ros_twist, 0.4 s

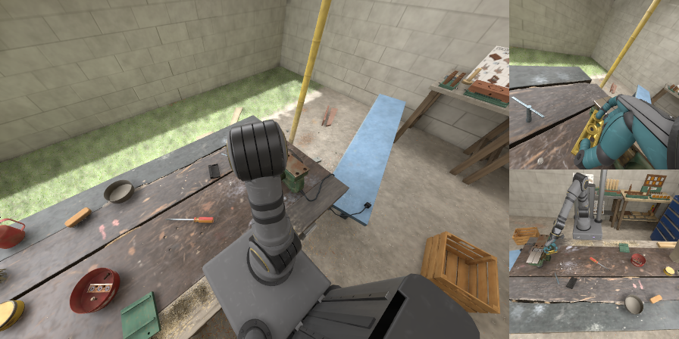R 438 -223 974, 28 14 -95, 41 -91 -1, 26, tips 15 13 91, 13 66 91, 6 37 53. Base. Head -38 52. Camera -1 112 1559, 49 -39 -78, -62 -78 0

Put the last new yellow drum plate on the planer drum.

twist: {linear: {x: -0.107, y: -0.165, z: 0.013}, angular: {x: -0.01, y: 0.01, z: -0.68}}
gripper: {position: 0.011}
thumb: {thumb_x: 0.000, thumb_y: 0.000, thumb_z: 0.000}
index: {index_x: 0.000, index_y: 0.000, index_z: 0.000}
middle: {middle_x: 0.000, middle_y: 0.000, middle_z: 0.000}
cmd_vel: {linear: {x: 0.000, y: 0.000}, angular: {z: 0.000}}
head: {pan: 0.00, tilt: 0.00}
